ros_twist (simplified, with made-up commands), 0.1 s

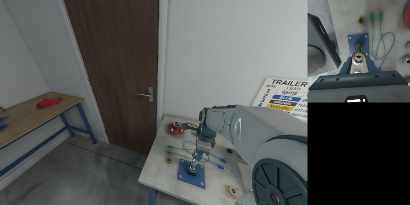R 351 -30 180, 0 1 -100, 97 -24 -1, 42. Base. Camera 12 158 668, 85 7 -52, 8 -100 0

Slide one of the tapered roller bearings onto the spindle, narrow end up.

twist: {linear: {x: -0.003, y: 0.000, z: -0.097}, angular: {x: 0.00, y: 0.00, z: 0.00}}
gripper: {position: 0.032}
cmd_vel: {linear: {x: 0.000, y: 0.000}, angular: {z: 0.00}}
